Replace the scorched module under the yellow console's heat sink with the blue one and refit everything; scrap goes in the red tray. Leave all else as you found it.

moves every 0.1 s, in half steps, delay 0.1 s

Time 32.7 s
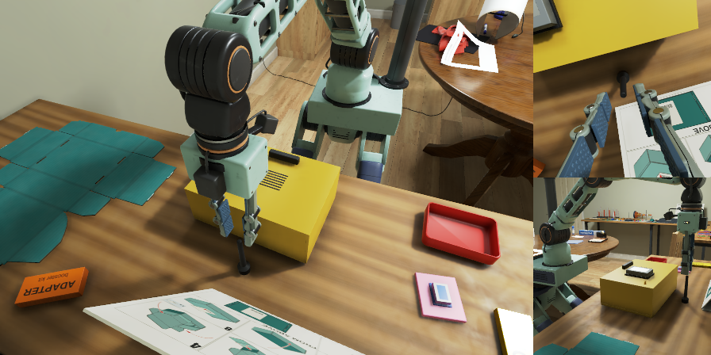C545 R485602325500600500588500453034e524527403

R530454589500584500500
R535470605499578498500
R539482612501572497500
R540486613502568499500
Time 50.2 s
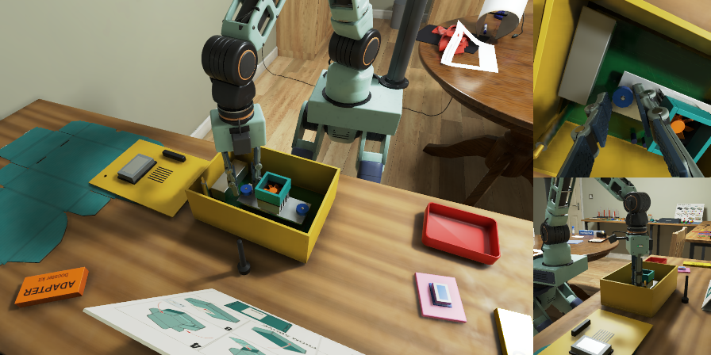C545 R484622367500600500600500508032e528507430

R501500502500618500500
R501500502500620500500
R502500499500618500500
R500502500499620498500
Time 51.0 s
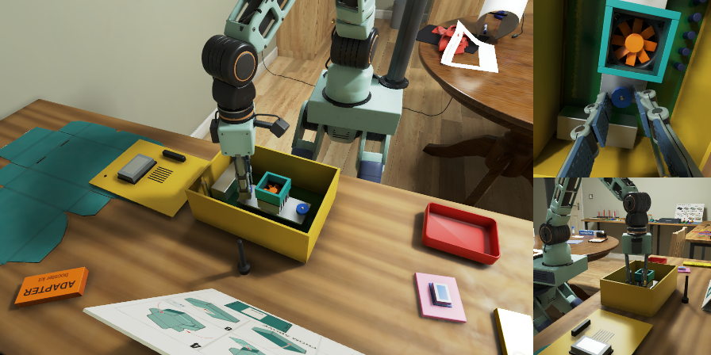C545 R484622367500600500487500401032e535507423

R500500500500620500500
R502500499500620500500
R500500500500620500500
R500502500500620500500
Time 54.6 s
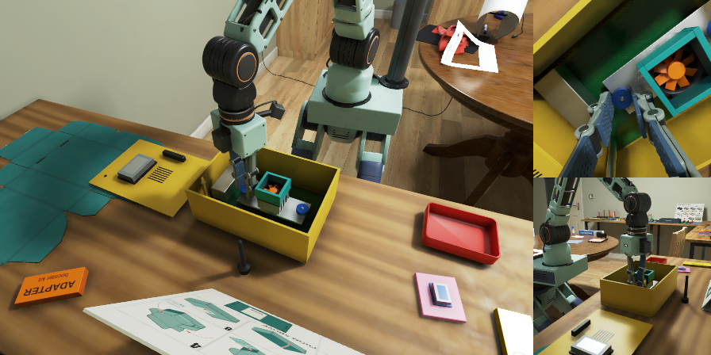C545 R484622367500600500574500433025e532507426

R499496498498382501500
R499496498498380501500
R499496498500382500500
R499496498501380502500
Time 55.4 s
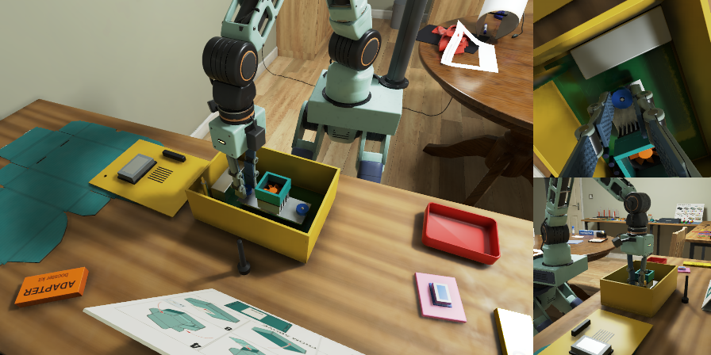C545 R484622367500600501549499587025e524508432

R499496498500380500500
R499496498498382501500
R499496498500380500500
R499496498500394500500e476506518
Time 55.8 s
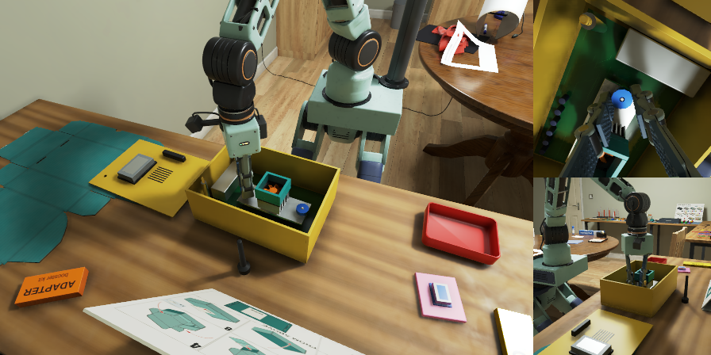C545 R484622367500600500463500593025e520509435

R499496498498416501500
R499496498498448501500e481504515
R499496498498478501500
hold
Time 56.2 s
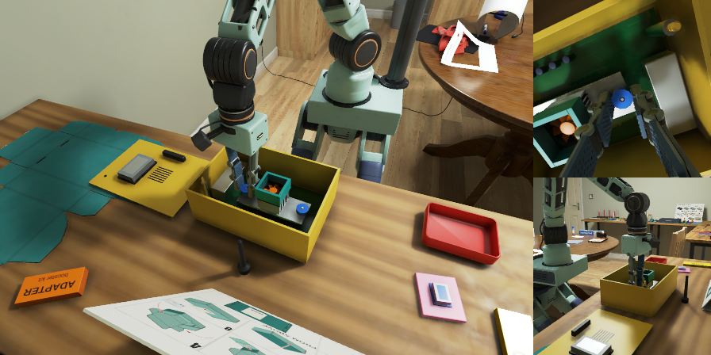C545 R484622367500600500415500553025e515510438

hold
R500500500500500500500
hold
hold
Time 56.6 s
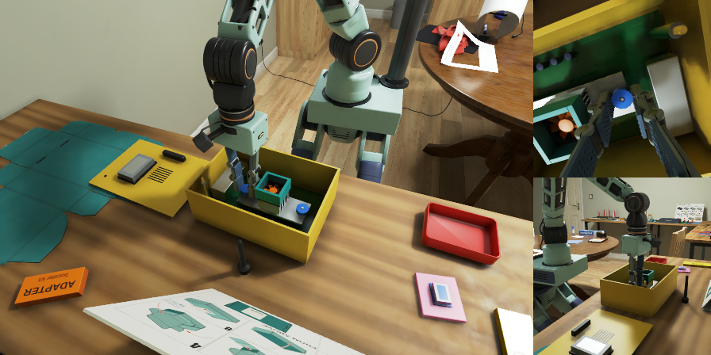C545 R484622367500600500414500550025e514510439

hold
R500500500500502500510
R500500500500502500507
R500500500500500500500
hold
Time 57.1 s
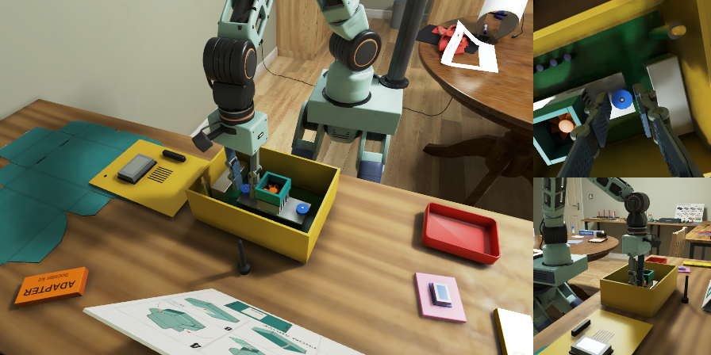C545 R484622367500600500414500551032e514510439

R501500502500506500500
R500498500500546500500
R499496498500592500500
R499498498500614500500
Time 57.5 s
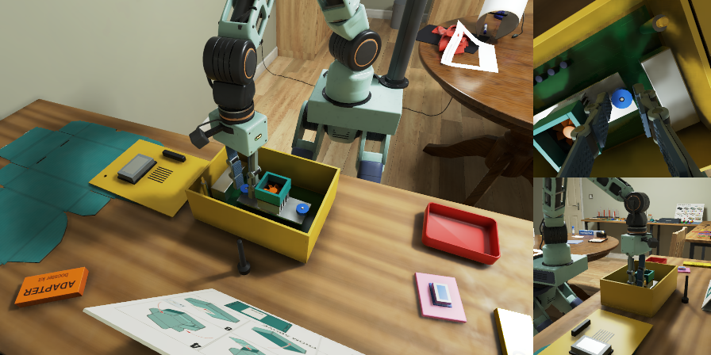C545 R484622367500600500429500570032e515510438

R500500500500618500500
R501500502500620500500
R501500502500620500500
R500500500500620500500
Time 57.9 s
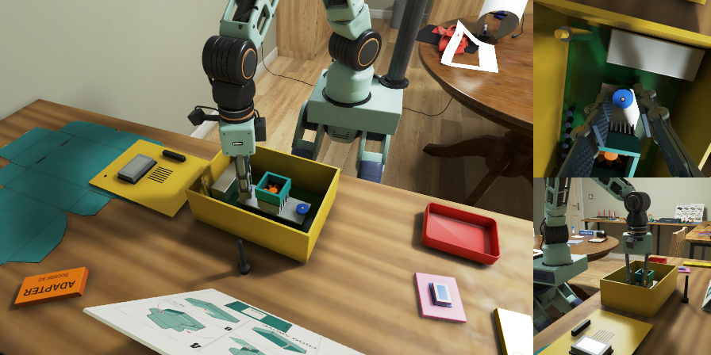C545 R484621367500600500509500600032e520508435

R500500500500620500500
R500500500498620501500
R500500500498620501500
R500500500499620498500
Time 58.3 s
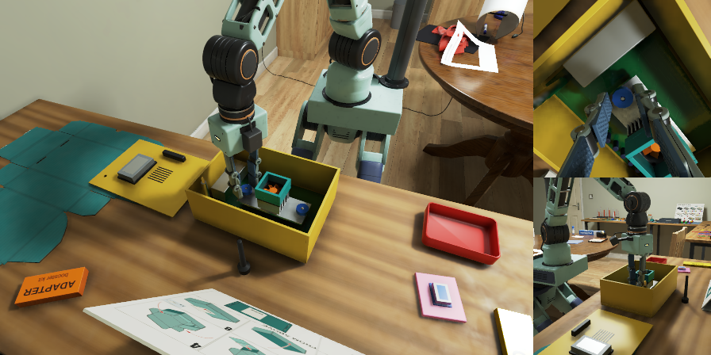C545 R484622367500600500577500564032e525507432

R500500500499618498500
R500500500500616500500
R502500499500620500500
R500500500500622500500
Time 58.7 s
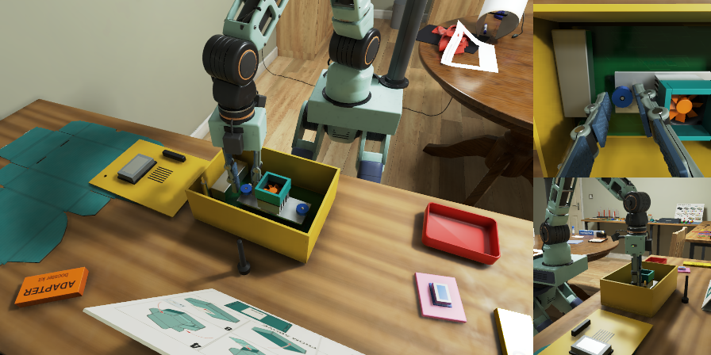C545 R484622367500600500595500469032e529507429

R500500500499618498500
R500500500499620498500
R500500500500618500500
R500500500500618500500
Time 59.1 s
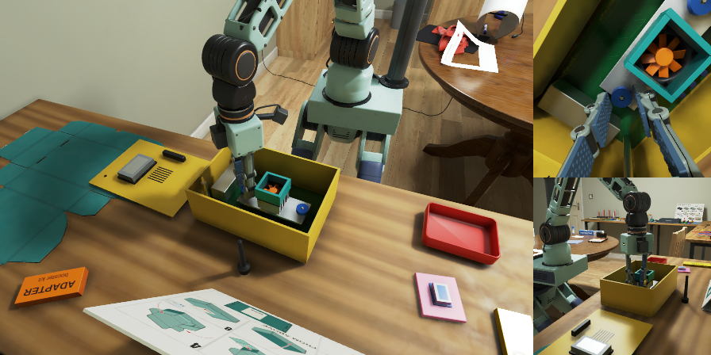C545 R484621367500600500534500406032e533507426

R500502500500616500500
R500502500499620498500
R500500500500620500500
R501500502500620500500
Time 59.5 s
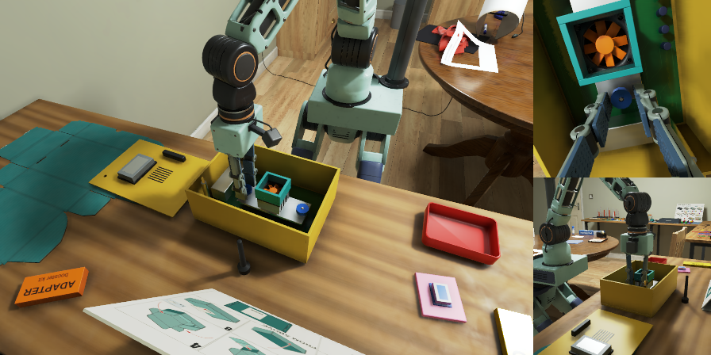C545 R484622367500600500459500409032e537508422

R500500500500616500500
R500500500500620500500
R500500500500620500500
R500502500500622500500
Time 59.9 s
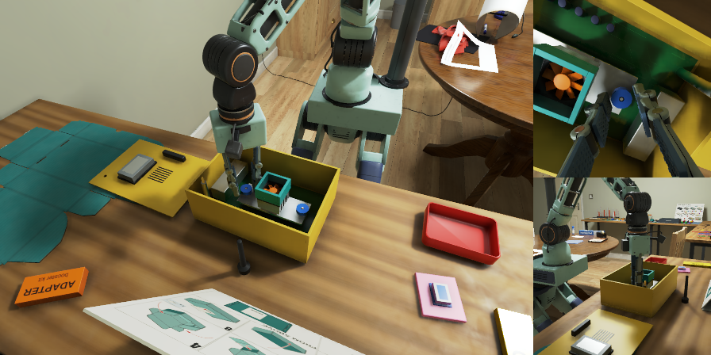C545 R484621367500600500401500486032e541508419

R500502500500616500500
R500500500500596500500
R501500502500574500500
R500500500500544500500
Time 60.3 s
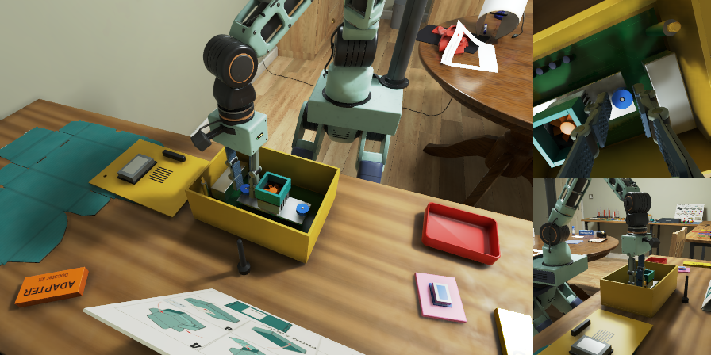C545 R484621367500600500421500561032e546510414

hold
R500500500
hold
R500500500500500500468
hold
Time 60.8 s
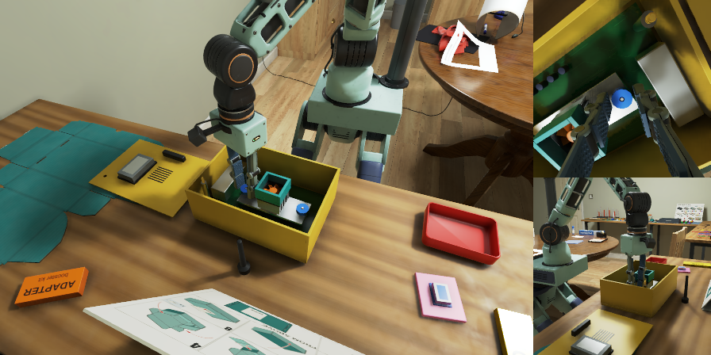C545 R484621367500600500429500570032e547511413

R500500500
hold
hold
hold
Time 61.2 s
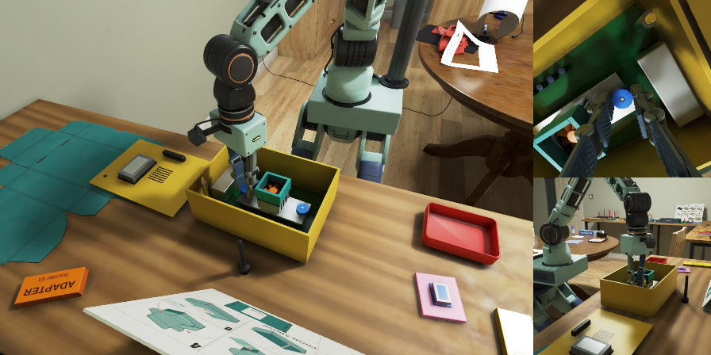C545 R484621367500600500429500571026e547511413

R500500500500494500500
R500500500500454500500
R500500500500408500500
R500500500500388500500
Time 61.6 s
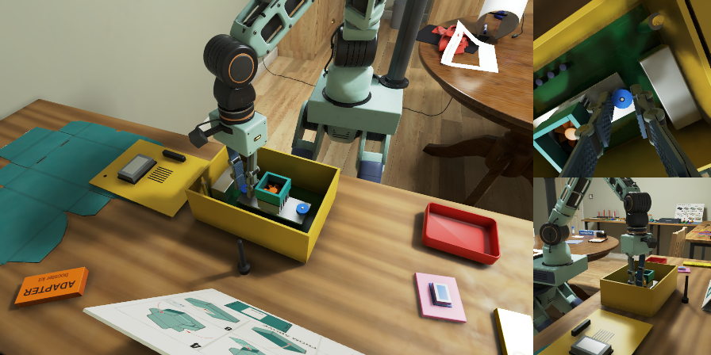C545 R484621367500600500420500559026e546510414

R500500500500380500500
R500500500500382500500
R500498500500380500500
R500498500500378500500
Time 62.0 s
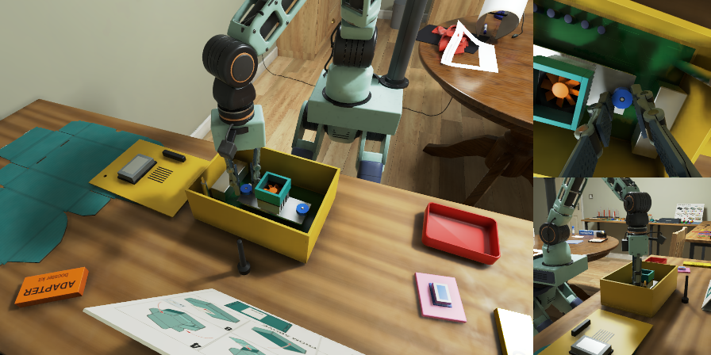C545 R484622367500600500402500478026e541509418

R500498500498378501500
R500498500498382501500
R500498500498382501500
R500498500498380501500
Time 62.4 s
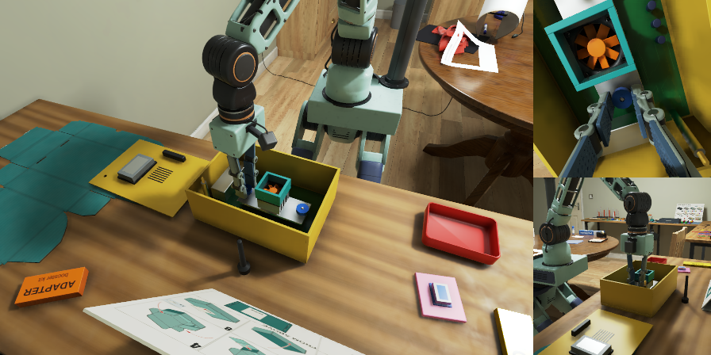C545 R484622367500600501457501410026e537508422

R499498498500380500500
R499498498500378500500
R499498498500382500500
R499498498498382501500
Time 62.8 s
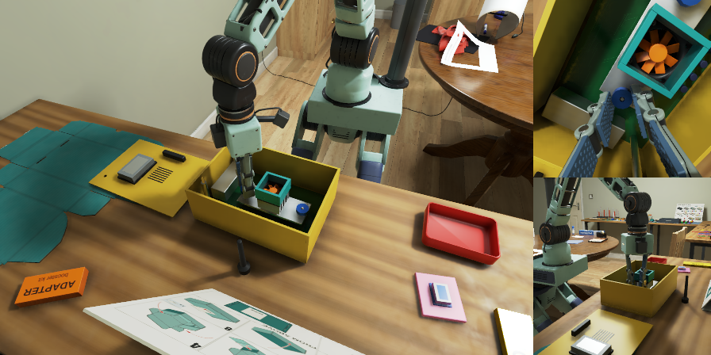C545 R484622367500600501544500410026e533507425

R499498498498380501500
R499498498500382500500
R499498498500380500500
R499498498501380502500
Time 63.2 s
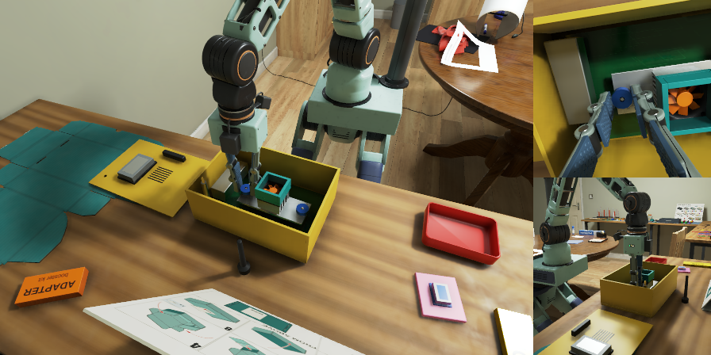C545 R484622367500600500597500478026e530507428

R499498498501380502500
R499496498498380501500
R499496498498382501500
R499496498500380500500
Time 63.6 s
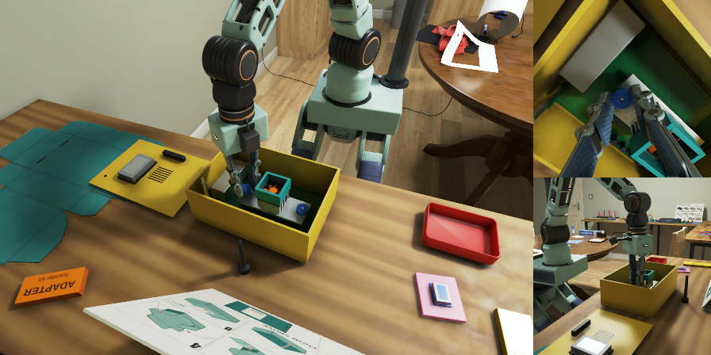C545 R484622367500600501578500563026e526507431

R499496498500378500500
R499496498498382501500
R499496498498382501500
R499496498501382502500
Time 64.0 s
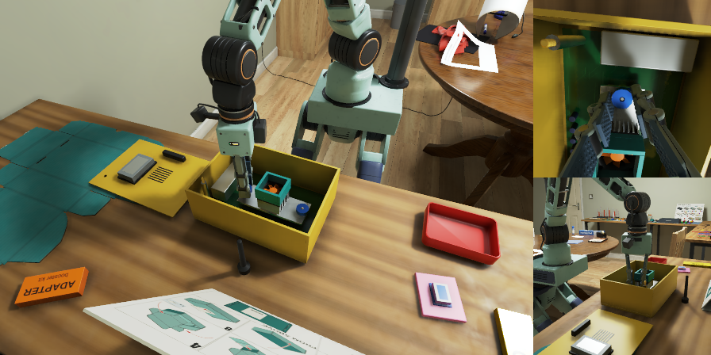C545 R484622367500600500499500600026e522508434

R499496498500384500500
R500498500500402500500
R498498501498424501500e477506520
R500498500498458501500
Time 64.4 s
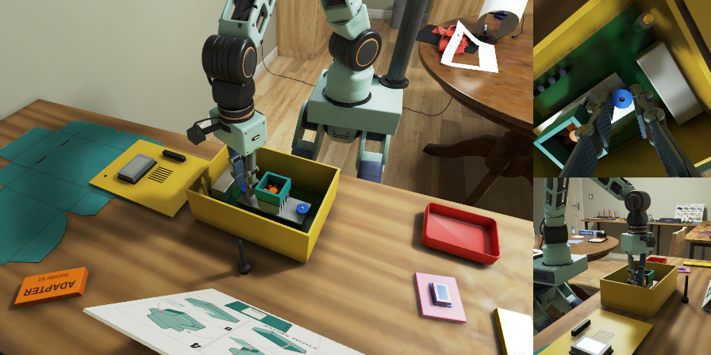C545 R484621367500600501425500566026e517509437

R498498501500486500500
hold
hold
R500482500500510500500
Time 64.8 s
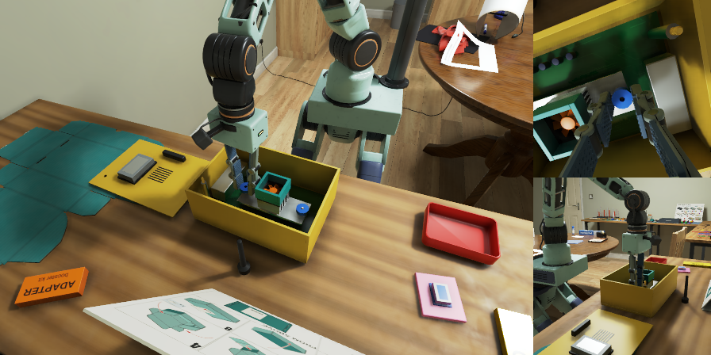C545 R484621367500600500414500551026e515510439

R500462500500524500500
R500448500498560501500
R501444502500592500500
R500442500499606498500
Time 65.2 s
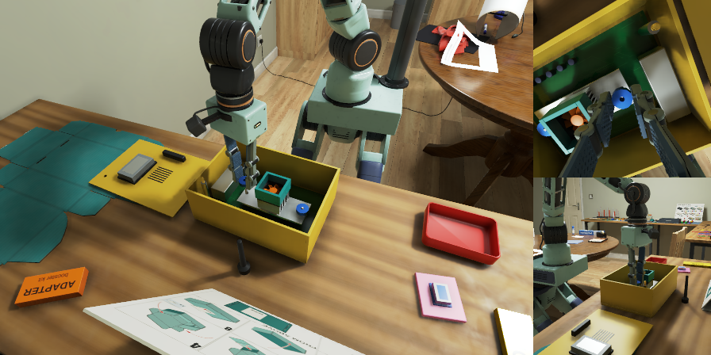C545 R484614367500600500427500569026e519507440

R503446501499608498500
R515456498500610500500
R529466495502610499500
R557472490502610499500
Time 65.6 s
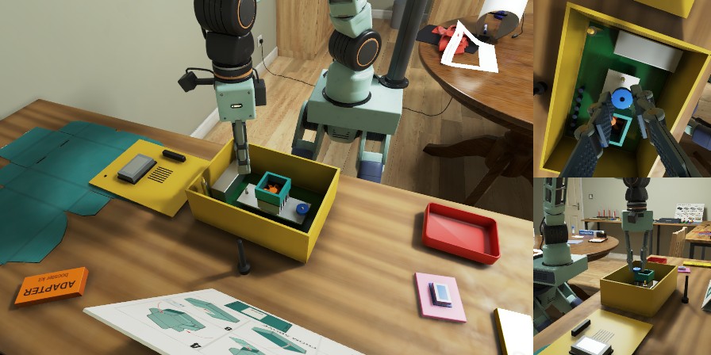C545 R484603367500600499489501599026e527504440

R581474488500608500500
R602478485500604500500
R616482484499602498500
R617492483499598498500
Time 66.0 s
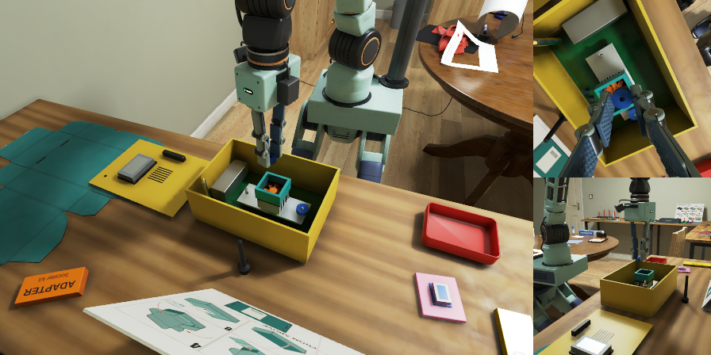C545 R501596364499600500572500570026e538500440

R619500482499594498500
R619510482499592498500
R617520483499592498500
R610538483498594497500
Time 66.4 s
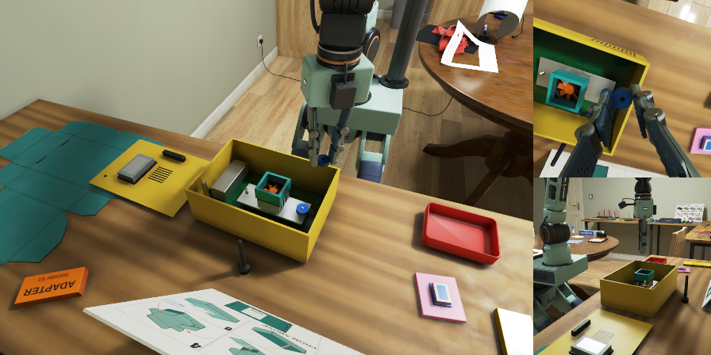C545 R524596361499600500599501514026e547498442

R603556482498598497500
R587576487499598498500
R567590489499592498500
R544596493498582497500
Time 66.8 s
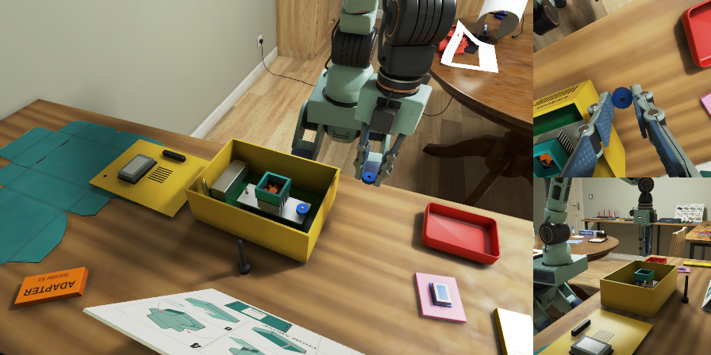C545 R549608357499600501579501439026e550499437

R523592496498568497500e492518454
R511570498499544498500e491516464
R502546499498520501500
R500526500498506501500
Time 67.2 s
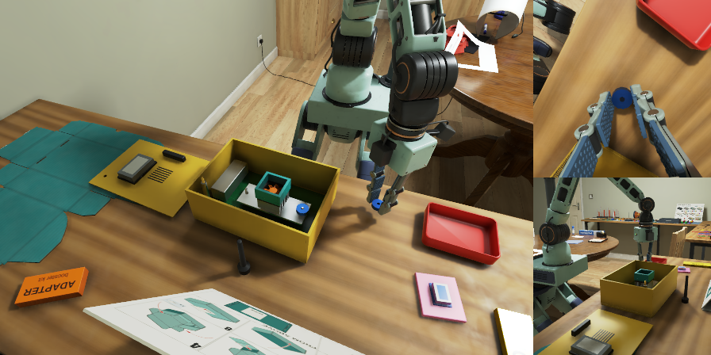C545 R556627356500600501541501409026e549503426

R500516500
hold
hold
R500500500
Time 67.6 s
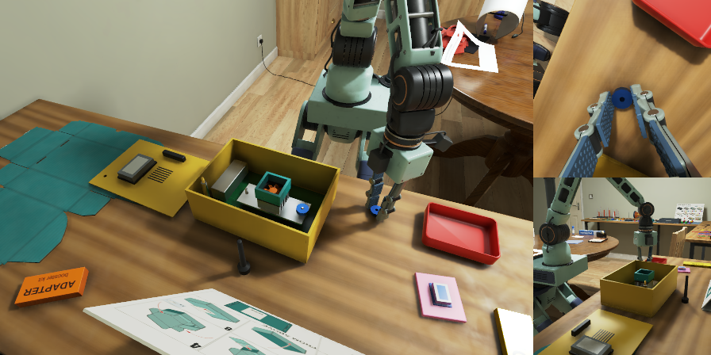C545 R556630356500600500538500408026e549504424

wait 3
R500500500500500500510
R500500500500500500506
hold
hold
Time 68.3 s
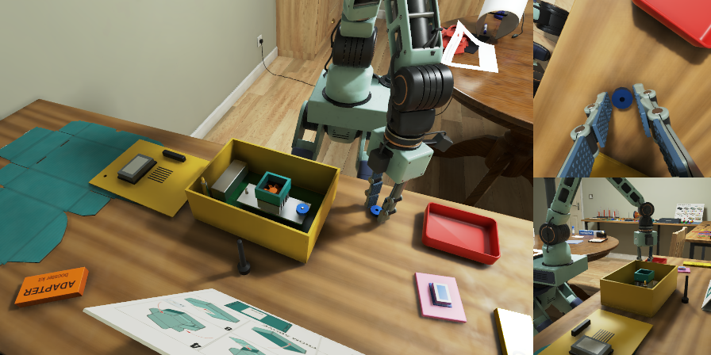C545 R556630356500600500538500408032e549504424

R500494500
R498476501
R494454501500516500500
R484430500500554500500
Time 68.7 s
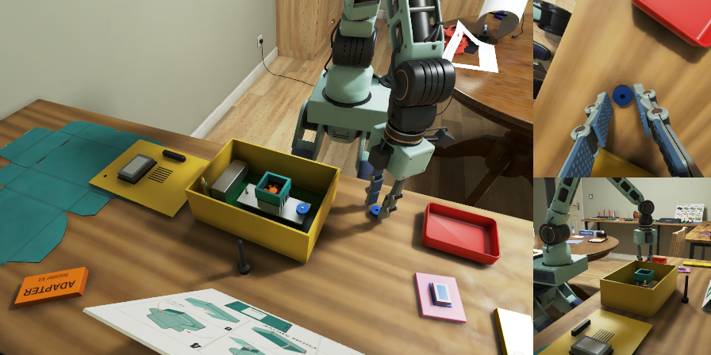C545 R556627356500600500537500407032e549504426

R467418496500588500500
R443414493500604500500
R422422492501606497500
R408432493501606497500
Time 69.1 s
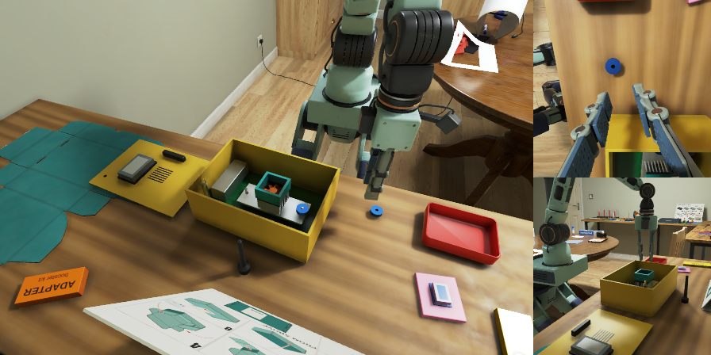C545 R547609355500600500474500404032e552500434

R400442491500608500500
R400458491501608502500
R409480490501606502500
R420502493500610500500
